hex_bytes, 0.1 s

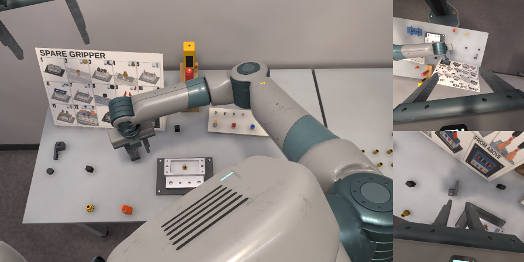R -183 965 402, 1 100 0, 93 -1 36, 41. L -302 508 457, 0 100 0, -95 0 -31, 128. Base. Camera 1053, 1 90 44, 100 -1 0

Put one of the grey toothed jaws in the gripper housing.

8397B884B7FE8027F0A30800800800800800800000800800800
